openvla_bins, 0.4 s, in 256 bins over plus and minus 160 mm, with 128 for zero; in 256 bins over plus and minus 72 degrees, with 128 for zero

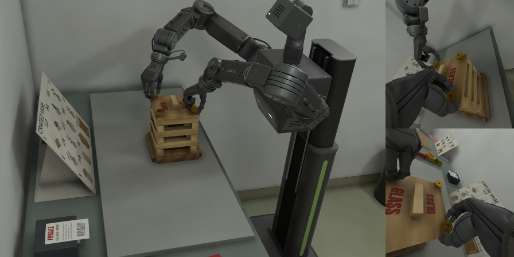R -139 -126 1565, -4 83 55, -48 47 -74, 33, tips 13 17 104, 20 62 106, 5 62 105, -8 34 53, -18 33 47. L 8 -70 1496, -4 85 52, 82 32 -48, 21, tips 12 -23 104, 20 -56 105, 5 -56 105, -8 -34 52, -17 -33 47. Base. Camera 1788, 5 -85 -53

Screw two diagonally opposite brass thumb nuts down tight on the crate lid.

128 130 129 131 66 89 102 128 128 128 128 128 128 129 127 128 128 127 129 128 128 130 128 128 128 124 194 169 19 128 127 128 128 129 127 128 129 127 128 128 126 128 128 126 128 128 128
